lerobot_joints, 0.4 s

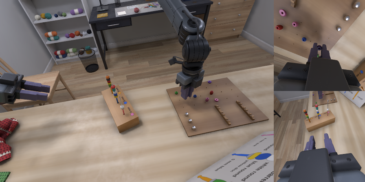R joints 2 68 -65 99 -20 28 10, 210 -225 191, 6 85 -52, 100 -7 0, 30. L joints -17 7 5 86 -21 -68 29, 296 299 53, 1 0 -100, 21 -98 0, 15. Torso joints 786. Base. Camera 648 17 512, -70 14 -70, 29 95 -10
{"right_j1.pos": 2.1, "right_j2.pos": 68.2, "right_j3.pos": -64.9, "right_j4.pos": 99.2, "right_j5.pos": -19.8, "right_j6.pos": 27.8, "right_j7.pos": 9.6, "right_grip.pos": 32, "left_j1.pos": -17.0, "left_j2.pos": 6.8, "left_j3.pos": 4.9, "left_j4.pos": 86.0, "left_j5.pos": -21.1, "left_j6.pos": -67.7, "left_j7.pos": 29.0, "left_grip.pos": 16, "t1.pos": 785.8, "forward.pos": 0.0, "left.pos": 0.0, "turn_left.pos": 0.0}

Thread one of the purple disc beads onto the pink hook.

{"right_j1.pos": 2.1, "right_j2.pos": 68.2, "right_j3.pos": -64.9, "right_j4.pos": 99.2, "right_j5.pos": -19.8, "right_j6.pos": 27.8, "right_j7.pos": 9.7, "right_grip.pos": 32, "left_j1.pos": -20.6, "left_j2.pos": 4.0, "left_j3.pos": 1.1, "left_j4.pos": 101.8, "left_j5.pos": -23.2, "left_j6.pos": -80.3, "left_j7.pos": 30.8, "left_grip.pos": 0, "t1.pos": 785.8, "forward.pos": 0.0, "left.pos": 0.0, "turn_left.pos": 0.0}
